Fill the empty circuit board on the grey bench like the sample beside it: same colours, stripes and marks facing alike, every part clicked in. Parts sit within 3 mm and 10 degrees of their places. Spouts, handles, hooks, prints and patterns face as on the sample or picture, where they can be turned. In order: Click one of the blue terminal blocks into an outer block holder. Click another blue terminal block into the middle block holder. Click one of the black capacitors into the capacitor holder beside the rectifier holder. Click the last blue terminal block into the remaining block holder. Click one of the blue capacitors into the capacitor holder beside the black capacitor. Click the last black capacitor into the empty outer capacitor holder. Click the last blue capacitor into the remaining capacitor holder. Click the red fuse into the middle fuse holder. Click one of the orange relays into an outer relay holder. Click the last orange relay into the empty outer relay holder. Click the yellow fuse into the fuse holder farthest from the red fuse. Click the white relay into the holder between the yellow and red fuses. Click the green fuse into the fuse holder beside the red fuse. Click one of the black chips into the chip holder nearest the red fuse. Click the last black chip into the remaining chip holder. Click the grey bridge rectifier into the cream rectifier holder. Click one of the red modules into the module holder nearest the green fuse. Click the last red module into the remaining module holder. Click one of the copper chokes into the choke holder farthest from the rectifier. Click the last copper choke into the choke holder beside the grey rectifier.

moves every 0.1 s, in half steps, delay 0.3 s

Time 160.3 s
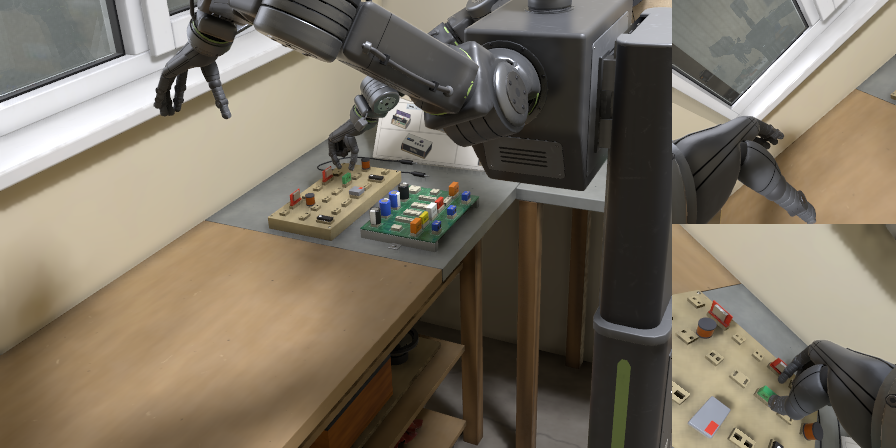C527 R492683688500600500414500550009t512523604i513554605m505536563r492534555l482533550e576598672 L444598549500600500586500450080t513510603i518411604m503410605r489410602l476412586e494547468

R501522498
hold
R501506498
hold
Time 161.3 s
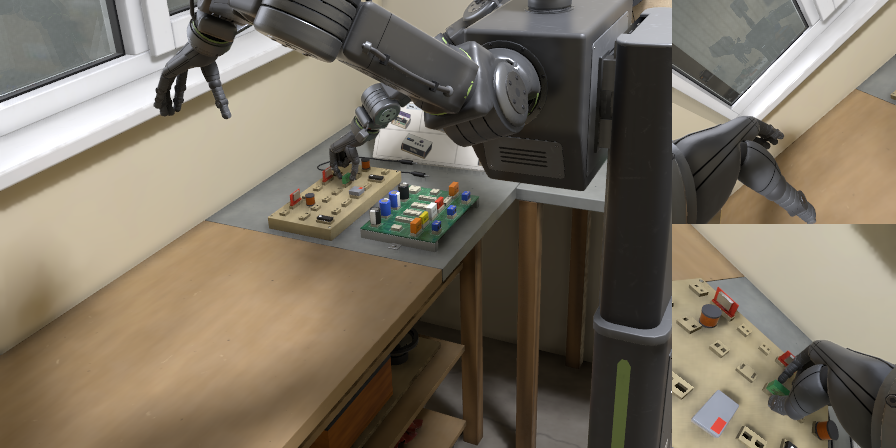C527 R492689688500600500414500550009t512523604i513554605m505536563r492534555l482533550e574602671 L444598549500600500586500450080t513510603i518411604m503410605r489410602l476412586e494547468

Rt500504500i500496500
Rt500504500i500496500
Rt500501500i500499500
Rt501505498i501495498m500500499r500500499l500500499
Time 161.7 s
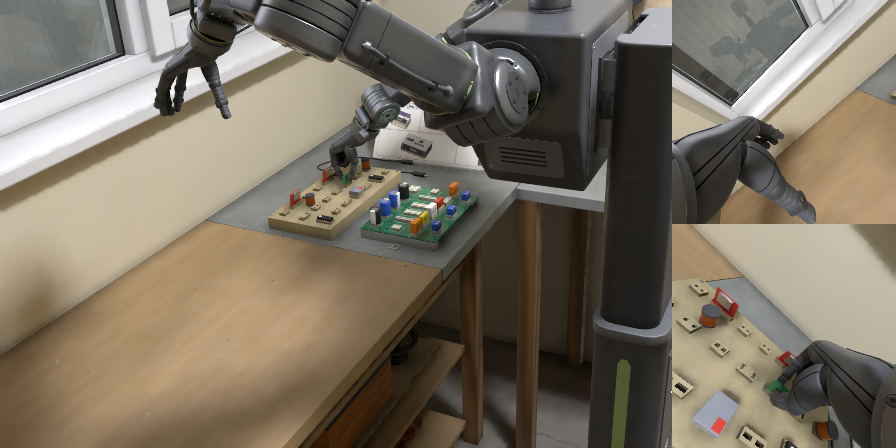C527 R492689688500600500414500550002t512528604i513550605m505536563r492534555l482533550e574602671 L444598549500600500586500450080t513510603i518411604m503410605r489410602l476412586e494547468

Rt502510496i502490496m500500497r500500497l501500498
hold
R501490498t501510497i502490497m500500497l501501498
R501476498m500500497r500500498l501500498
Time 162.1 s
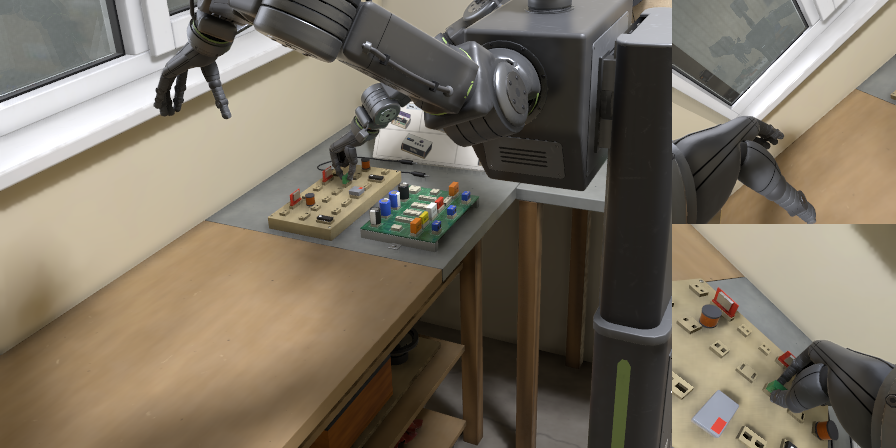C527 R492689688500600500414500550000t512530605i513548606m505536563r492534555l482533550e574602671 L444598549500600500586500450080t513510603i518411604m503410605r489410602l476412586e494547468

R516456491i501490496r500500498
R539440479m500500497r500500498l500500498e549458517
R571440462
R595456447m500500497r500500498l500500498
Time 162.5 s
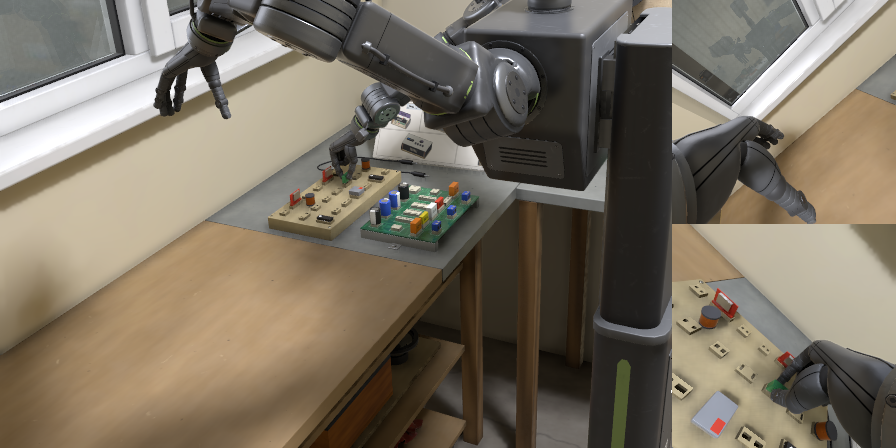C527 R492688688500600500414500550000t513531604i514547606m505537559r492534552l483533547e575602671 L444598549500600500586500450080t513510603i518411604m503410605r489410602l476412586e494547468

R613476435
R622490429
R626496427m500501498r500501498l500501499
R628498428
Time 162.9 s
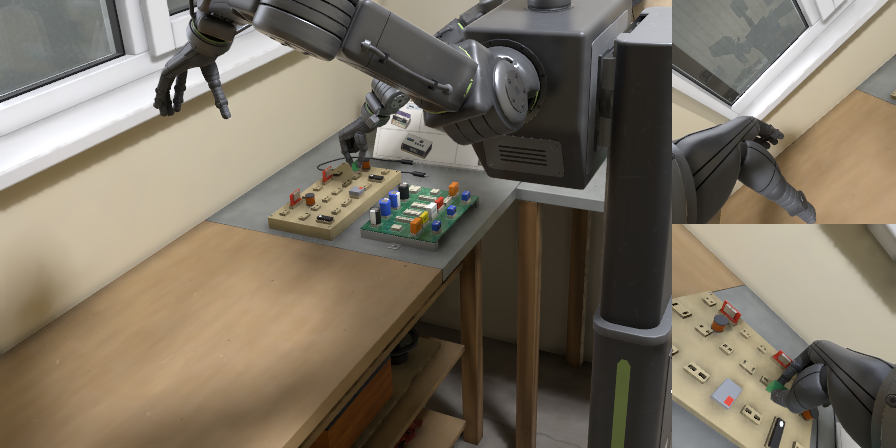C527 R500679683500600500414500551000t512531604i514547605m505537556r492533550l482533545e586596674 L444598549500600500586500450080t513510603i518411604m503410605r489410602l476412586e494547468

R626498427
R629500427498502499500
R622512429
R615530434
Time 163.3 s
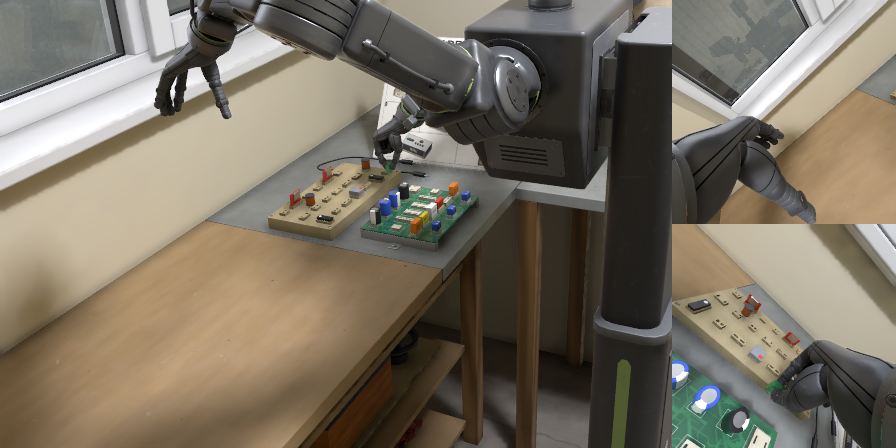C527 R519678672500600500414500551000t512531604i514547605m505538553r492534548l482534544e604597674 L444598549500600500586500450080t513510603i518411604m503410605r489410602l476412586e494547468

R593544448
R561550465
R533542481
hold
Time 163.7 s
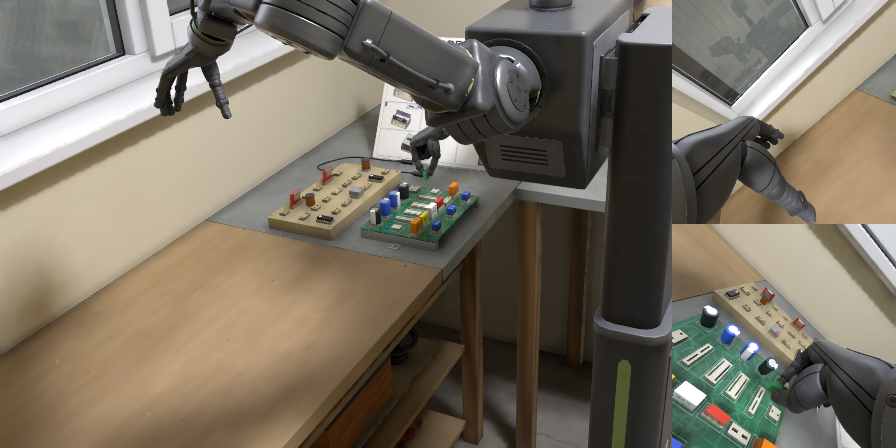C527 R539680661500600500414500551000t512531604i514547605m505538553r492534548l482534544e620597671 L444598549500600500586500450080t513510603i518411604m503410605r489410602l476412586e494547468

R505512496
hold
hold
hold
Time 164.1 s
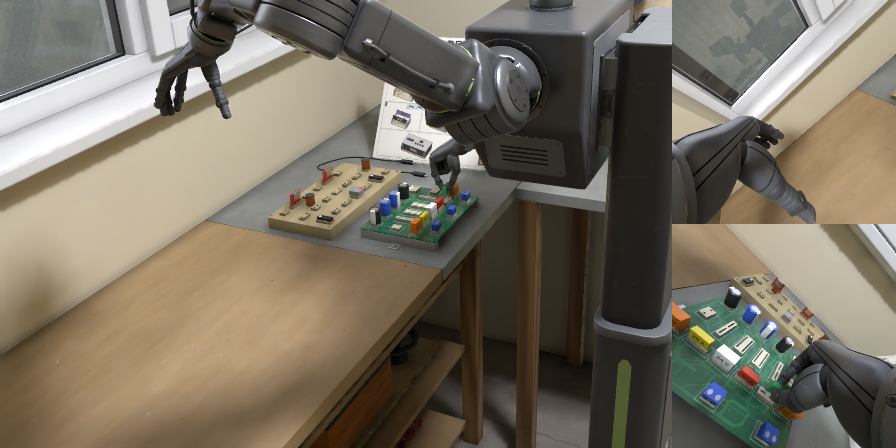C527 R546687657500600500414500551000t512531604i514547605m505538553r492534548l482534544e623599670 L444598549500600500586500450080t513510603i518411604m503410605r489410602l476412586e494547468

hold
Rm499500502r500501499l500501499
Rm500500502
Rm500500502
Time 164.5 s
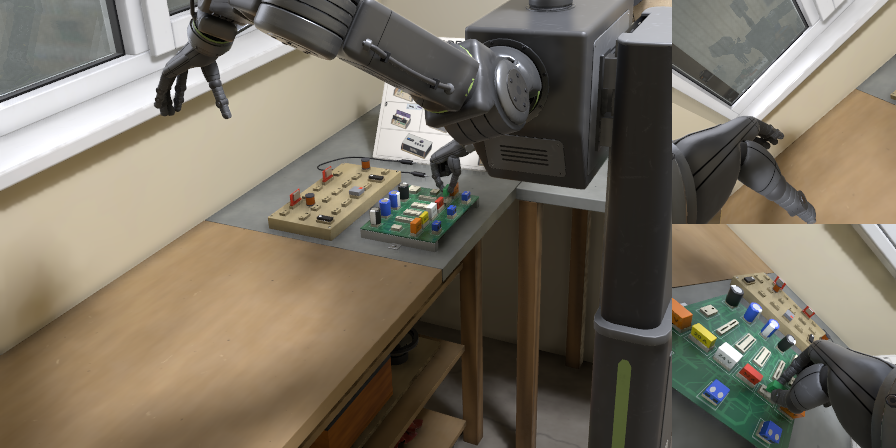C527 R546687657500600499414501551000t512531604i514547605m505538553r492534548l482534544e623599670 L444598549500600500586500450080t513510603i518411604m503410605r489410602l476412586e494547468

Rm500500502
Rm500500502
Rm500500502
Rm500500502
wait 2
R501502498502508501500m500499505
R500504497500514503500
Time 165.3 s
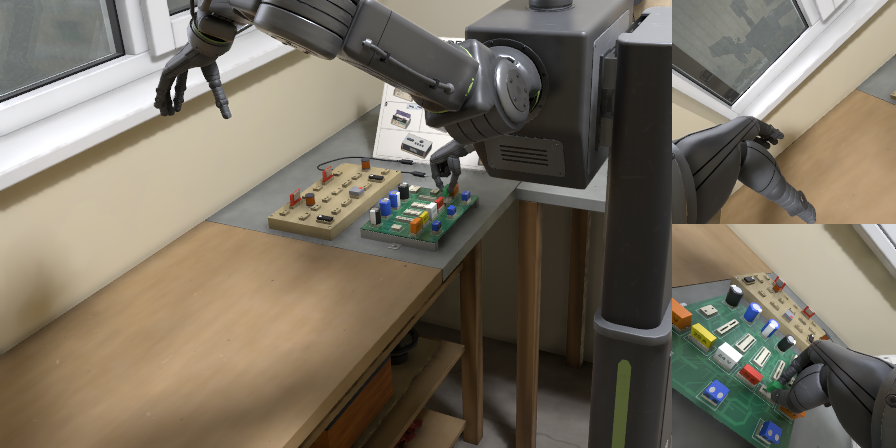C527 R546687657500600499414501551000t512531604i514547605m505538558r492535547l482535543e622599670 L444598549500600500586500450080t513510603i518411604m503410605r489410602l476412586e494547468

R500508497m500499505
R501510498m500499504
R501510498m500498504
R501510498500502500500m500498504
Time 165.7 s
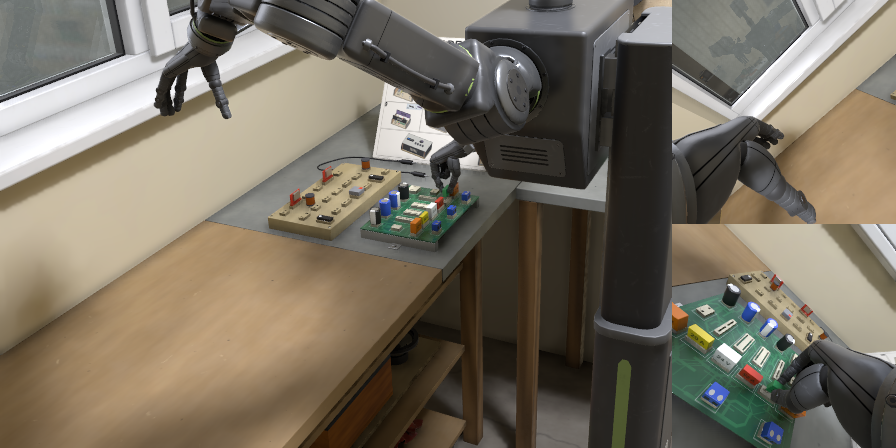C527 R546688657500600500416500555000t512531604i514547605m505536562r492535547l482535543e622599670 L444598549500600500586500450080t513510603i518411604m503410605r489410602l476412586e494547468

hold
hold
hold
hold
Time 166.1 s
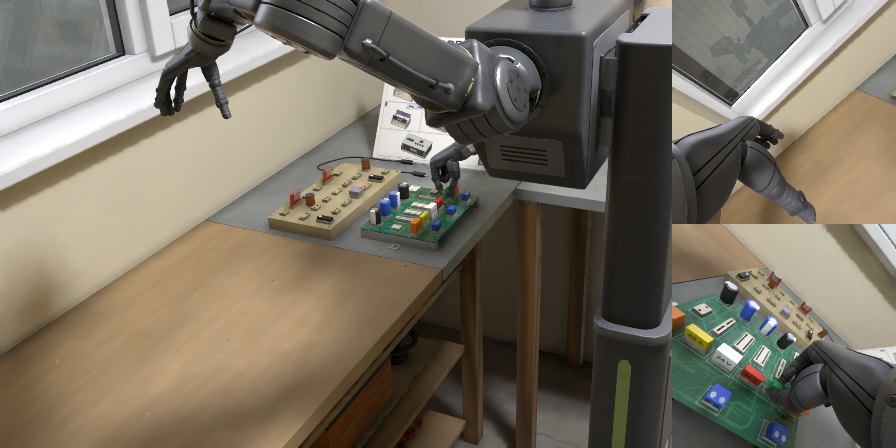C527 R546689657499600500418499557000t512531604i514547605m505534567r492535547l482535543e620600671 L444598549500600500586500450080t513510603i518411604m503410605r489410602l476412586e494547468

Rm500499504
Rm499503507
Rm499503507
Rm500502507
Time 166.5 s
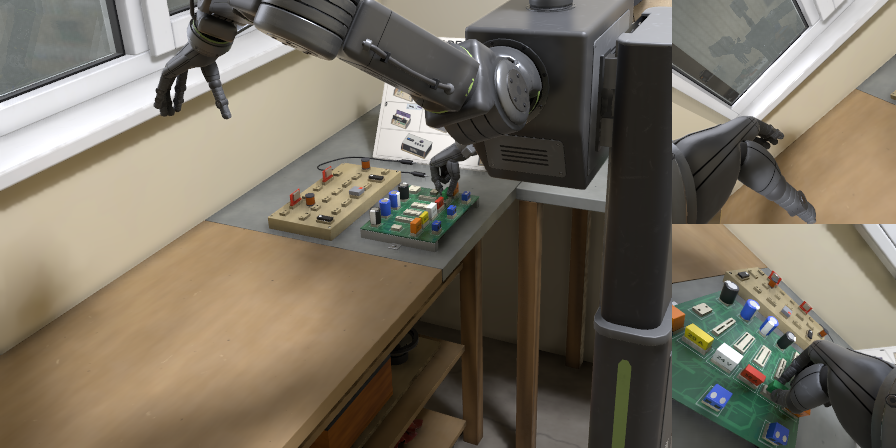C527 R546689657499600500418500557000t512531604i514547605m505534568r492535547l482535543e620600671 L444598549500600500586500450080t513510603i518411604m503410605r489410602l476412586e494547468

hold
Rm500500505
Rm500500505
hold
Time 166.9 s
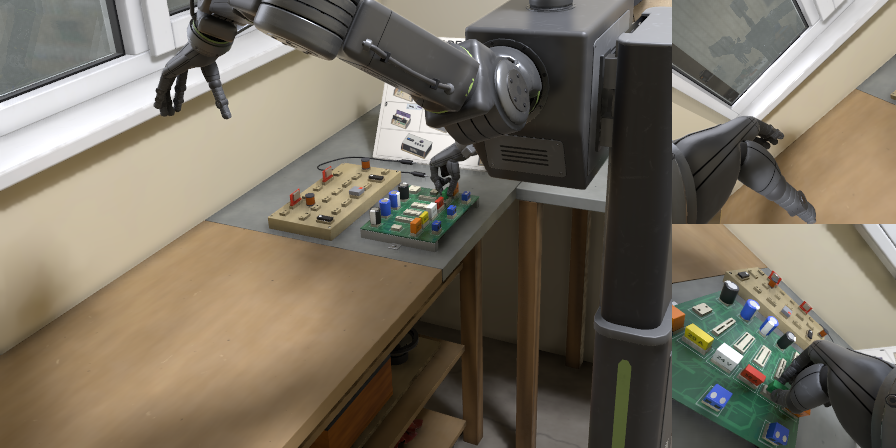C527 R546689657499600500418500557000t512531604i514547605m505536577r492535547l482535543e620600671 L444598549500600500586500450080t513510603i518411604m503410605r489410602l476412586e494547468

hold
Rm500501505
hold
Rm499501505
Rm499501504
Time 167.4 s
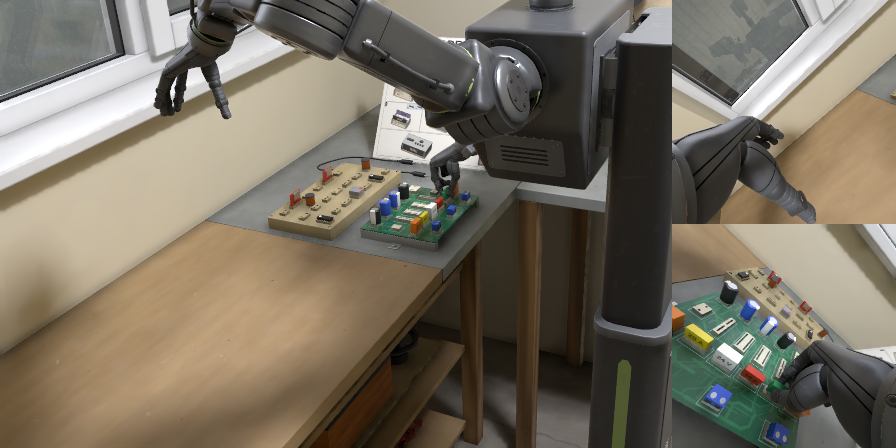C527 R546689657499600500418500557000t512531604i514547605m505536583r492535547l482535543e620600671 L444598549500600500586500450080t513510603i518411604m503410605r489410602l476412586e494547468

Rm500501504
Rm500502504
Rm501502505
Rm500503505
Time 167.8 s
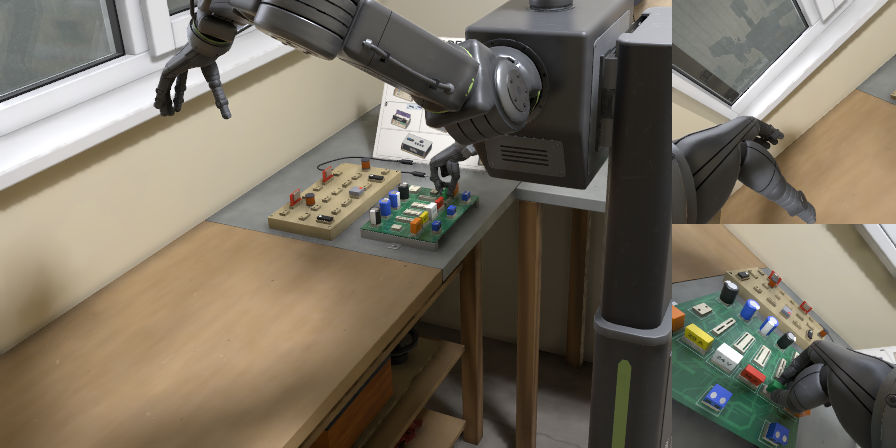C527 R546689657499600500418500557000t512530604i514546605m504537589r492535547l482535543e620600671 L444598549500600500586500450080t513510603i518411604m503410605r489410602l476412586e494547468

Rm500504505
Rm500506506
R501500498m499507506
Rm498509507
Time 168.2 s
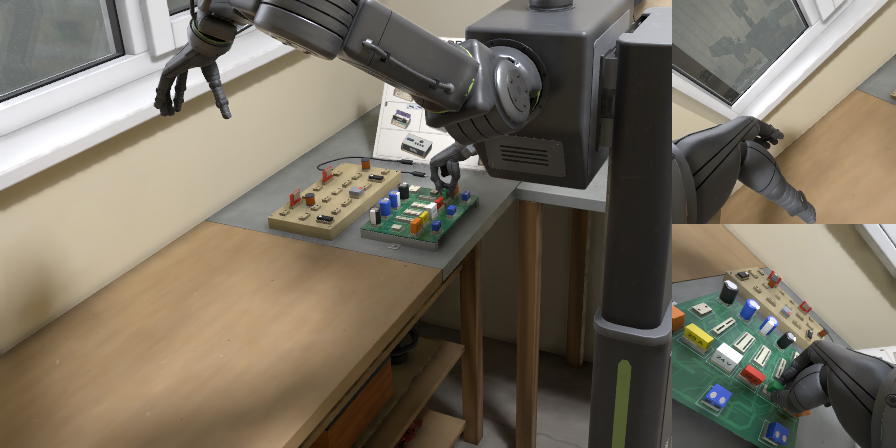C527 R546689657499600500418500557000t512530604i514546605m504537591r492535547l482535543e620600671 L444598549500600500586500450080t513510603i518411604m503410605r489410602l476412586e494547468

Ri502490496m498510507
Rt502509497m498510507
R503502500
Rm500500503
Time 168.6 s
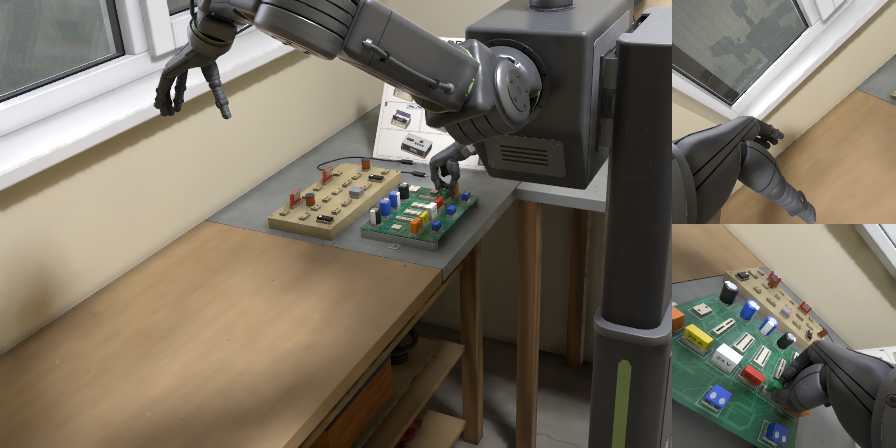C527 R546689657499600500418500557000t512531604i513547605m504538593r492535547l482535543e620600671 L444598549500600500586500450080t513510603i518411604m503410605r489410602l476412586e494547468

R504508498m501497502
R503514495m501494501
R503518495m500495501
R502522497t501511496i501492497m500500503
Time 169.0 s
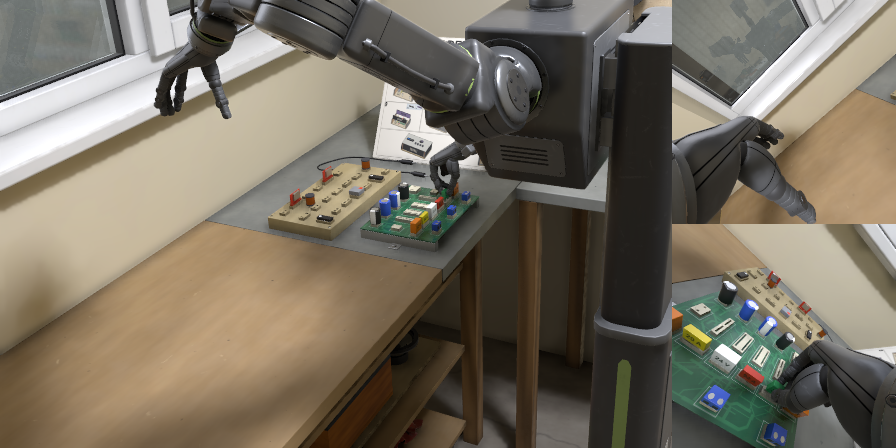C527 R546689657499600500418499557001t512530604i514547605m504540594r492535547l482535543e620600671 L444598549500600500586500450080t513510603i518411604m503410605r489410602l476412586e494547468

R502526497t501512496i501493497m500508507
R501530498
R503532500
R504530498m499511508
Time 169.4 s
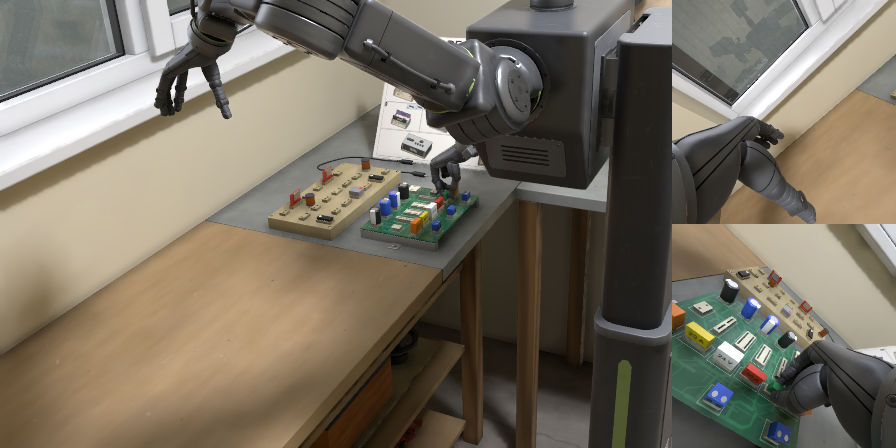C527 R546690657499600500418499557000t512529604i514545604m504532591r492535547l482535543e620601671 L444598549500600500586500450080t513510603i518411604m503410605r489410602l476412586e494547468

R504532498497500500500
Rm498511508
R506520499
R506508499m498510508
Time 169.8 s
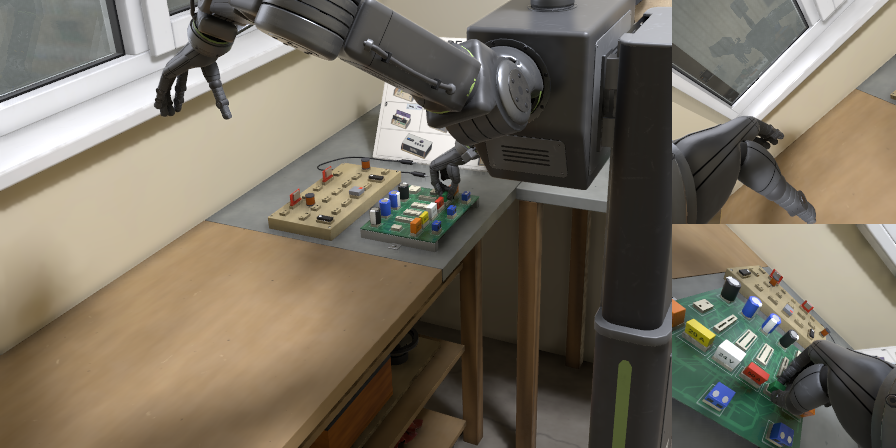C527 R546691657499600501418499557000t512530604i514546604m504534589r492535547l482535543e618601671 L444598548500600500586500450080t513510603i518411604m503410605r489410602l476412586e494547468

R504502501m499510508
hold
Rm500502505
Rm500502505
